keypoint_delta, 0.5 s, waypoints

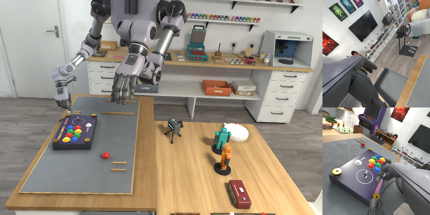R -509 737 1248, 19 98 5, 18 2 -98, 25, tips 16 19 109, 23 74 110, 5 44 75, -11 40 66, -27 37 59. L -102 361 742, 0 100 0, 40 0 92, 96, tips 15 12 123, 26 -105 124, 5 -106 125, -16 -106 122, -40 -102 103. Base. Camera 1723, 3 48 87, 100 -7 0

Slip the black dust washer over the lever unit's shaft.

R419536513552487499532489489t500500500i500500500m500500500r500500499l500500500 L500501500 B499500500
